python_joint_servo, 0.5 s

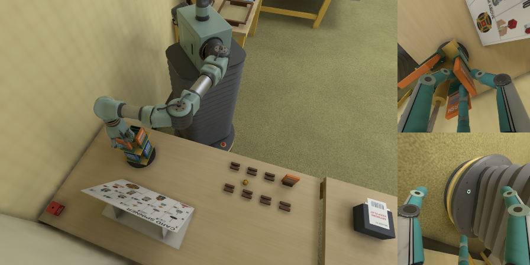R joints -20 35 -55 42 -56 34 35, -78 -313 407, -12 48 -87, 42 82 39, 142, tips 0 -82 147, 71 41 147, -71 41 147. L joints 93 42 -91 79 -126 110 47, 585 299 981, 5 3 -100, 71 71 5, 28, tips 0 23 147, 18 -11 146, -18 -11 146. Torso joints 368. Base. Camera 470 894 1820, -22 -48 -85, -90 44 -1
right.servo_j([-0.347, 0.611, -0.961, 0.735, -0.978, 0.586, 0.612])
right.gripper.move(0.142)
right.move_thumb(0.000, -0.082, 0.147)
right.move_index(0.071, 0.041, 0.147)
right.move_middle(-0.071, 0.041, 0.147)
left.servo_j([1.630, 0.731, -1.588, 1.385, -2.206, 1.921, 0.817])
left.gripper.move(0.028)
left.move_thumb(0.000, 0.023, 0.147)
left.move_index(0.018, -0.011, 0.146)
left.move_middle(-0.018, -0.011, 0.146)
torso.move(0.368)
base.move(0.000, 0.000, 0.000)

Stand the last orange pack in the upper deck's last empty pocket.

right.servo_j([-0.347, 0.611, -0.960, 0.734, -0.977, 0.586, 0.611])
left.servo_j([1.665, 0.728, -1.594, 1.382, -2.199, 1.952, 0.800])
left.gripper.move(0.035)
left.move_thumb(0.000, 0.026, 0.147)
left.move_index(0.022, -0.013, 0.146)
left.move_middle(-0.021, -0.012, 0.147)
